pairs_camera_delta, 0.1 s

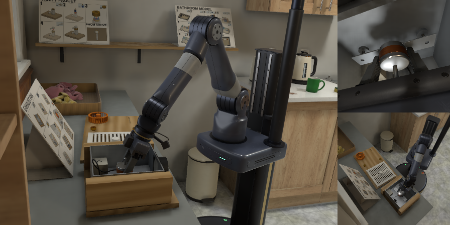R -146 188 1092, -46 87 17, 26 31 -91, 54. Base. Camera 593, 6 -95 -31

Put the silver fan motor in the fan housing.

position x=+0 y=+5 z=+1 rotation rx=-0.1 ry=+0.0 rz=-0.1 grip=-10 | base forward=+0 left=+0 turn_left=+0.0
